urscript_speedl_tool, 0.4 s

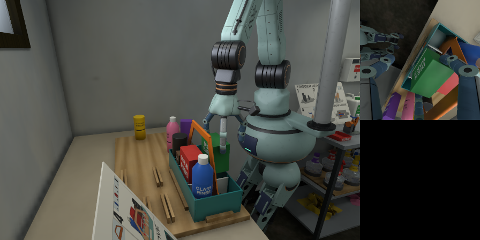R 131 268 566, 0 100 1, -96 1 -27, 103, tips 0 -66 147, 50 24 148, -50 25 147. Base. Camera 455, 0 33 94, 100 0 0

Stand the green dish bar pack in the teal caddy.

speedl(in_tool([-0.004, 0.015, 0.043, -0.01, 0.02, 0.00]), a=5)
rq_move(96)
set_thumb([0.000, 0.000, 0.000])
set_index([0.000, 0.000, 0.000])
set_middle([0.000, 0.000, 0.000])
set_base([0.000, 0.000, 0.000])
